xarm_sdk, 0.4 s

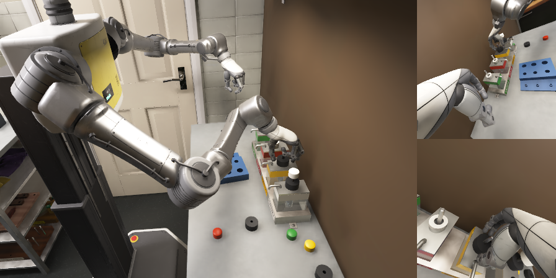R 685 -41 1006, 0 -1 -100, 99 -12 0, 51, tips 13 17 134, 26 84 136, 7 85 135, -11 43 71. L 551 344 1099, 0 -1 -100, -71 71 -1, 6, tips 17 -34 123, 18 -67 124, 7 -46 80, -11 -43 71. Base. Camera 431 -769 1615, -1 82 -57, 100 -3 -7
right.set_servo_cartesian([685.2, -40.7, 1005.7, 180.0, 0.8, 83.0])
right.set_gripper_position(414)
right.move_thumb(13.1, 17.4, 134.1)
right.move_index(25.9, 83.8, 135.5)
right.move_middle(6.9, 84.5, 135.4)
right.move_ring(-10.7, 43.2, 71.0)
left.set_servo_cartesian([550.6, 344.3, 1098.7, -179.6, 0.0, -134.9])
left.set_gripper_position(52)
left.move_thumb(17.0, -34.4, 122.6)
left.move_index(18.1, -67.3, 124.1)
left.move_middle(7.0, -46.4, 79.9)
left.move_ring(-10.5, -43.3, 71.2)
base.move(0.0, 0.0, 0.0)

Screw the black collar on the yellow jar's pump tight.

right.set_servo_cartesian([684.8, -40.5, 1003.7, 180.4, 0.0, 133.8])
right.set_gripper_position(363)
right.move_thumb(13.6, 21.4, 134.1)
right.move_index(25.9, 79.8, 135.5)
right.move_middle(6.9, 80.5, 135.4)
right.move_ring(-10.7, 43.2, 71.1)
left.set_servo_cartesian([550.7, 344.4, 1098.7, -179.7, 0.1, -134.9])
left.set_gripper_position(49)
left.move_thumb(17.2, -34.4, 122.7)
left.move_index(17.8, -66.9, 124.0)
left.move_middle(6.9, -46.6, 80.2)
left.move_ring(-10.4, -44.0, 70.8)
base.move(-0.1, 0.0, 0.0)
